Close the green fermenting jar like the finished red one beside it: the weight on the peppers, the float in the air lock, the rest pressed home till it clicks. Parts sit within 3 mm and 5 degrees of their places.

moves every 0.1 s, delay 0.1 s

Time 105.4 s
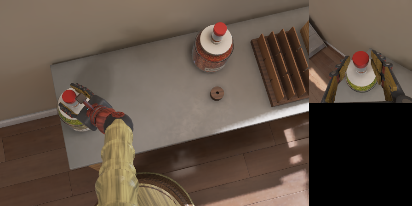C576 R435804332437561548561500580060e488682230

R502513498507501510500
R502513499508501510500
R503515498507501508500
R503515498505501506500
R502511498e500514507
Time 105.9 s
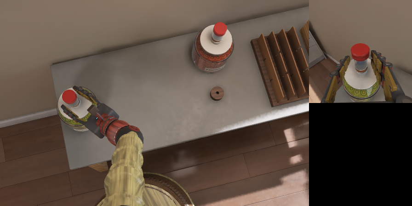C576 R436812332430544556562500579060e488693235

R501504499501500501500
hold
hold
hold
R501500500499500500487
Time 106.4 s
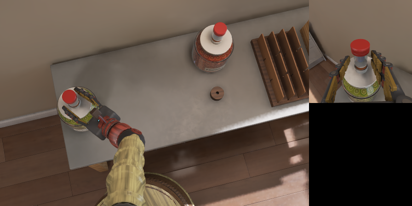C576 R436814332429542556562499579060e488697236

R501500500500500500460
R502499499500500500460
R501499499500500500460
R501498499500500500460
R501499499500500500460
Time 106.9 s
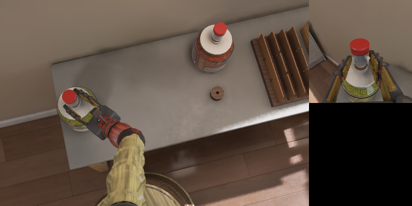C576 R437815332429542556562500579045e488697237

R501499499500500500460
hold
hold
hold
hold
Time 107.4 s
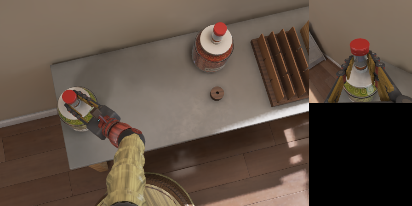C576 R437814332429542556562500579037e488697237

hold
hold
R501498499
hold
hold
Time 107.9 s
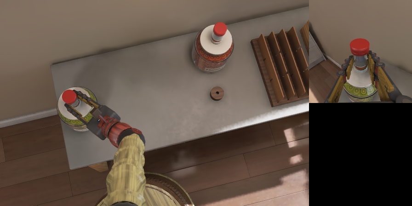C576 R437814332429543556562500579036e488697237

R501497499
hold
hold
hold
R501498499500500500515
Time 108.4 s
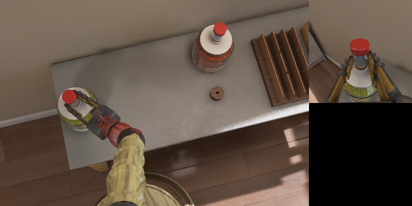C576 R437814332429543556562500579036e488697237

R501500499500500500524
hold
hold
hold
hold
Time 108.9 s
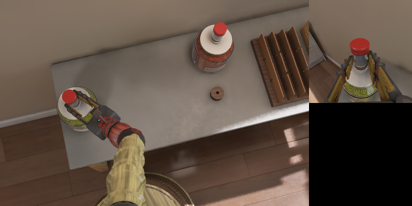C576 R437815332429543556562500579041e488697237

hold
hold
hold
R502497499500500500520
R506488495
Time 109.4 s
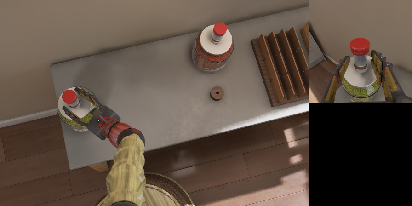C576 R437815332429543556562500579061e488697237

R512477491
R519468485
R524465481
R527466480
R526469481
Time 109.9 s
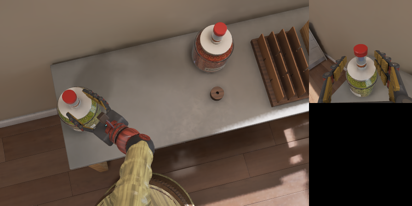C576 R445802325429543557562500578081e488690225

R521475484
R516482488
R509490494
hold
hold
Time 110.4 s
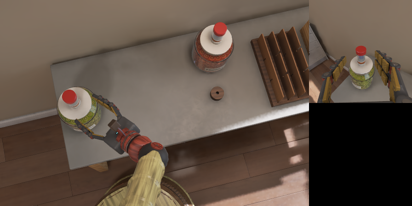C576 R453792319429543556562500578081e485685212

hold
hold
R502498499
hold
hold
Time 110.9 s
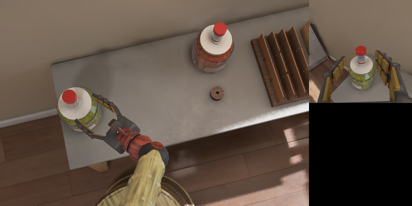C576 R453792319429543556562500579081e485685213

hold
hold
hold
hold
hold
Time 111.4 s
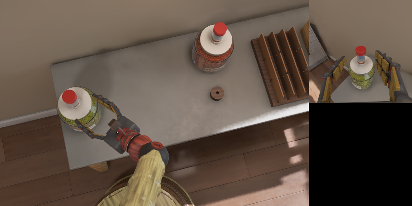C576 R453792319429543556562500579081e485685213

hold
hold
hold
hold
hold
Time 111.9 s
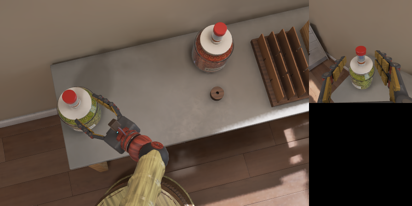C576 R453792319429543556562500579081e485685213

done
